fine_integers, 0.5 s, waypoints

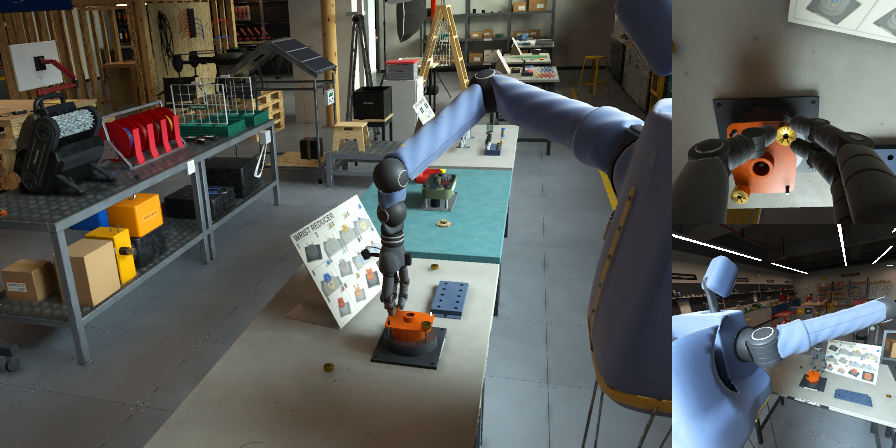R 639 -323 102, 0 0 -100, -7 -100 0, 15, tips 0 -20 176, 15 16 177, -15 19 177. Base. Camera 282 1134 871, 31 -89 -33, -95 -31 -5
63900,-32304,10239,31390,-1059,-19,1517,0,-2022,17605,1517,1630,17717,-1517,1862,17747,0,0,0

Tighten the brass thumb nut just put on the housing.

64055,-32417,10268,27539,-15146,66,47,0,-1179,17307,1517,1290,17611,-1517,1223,17550,-2,-1,1
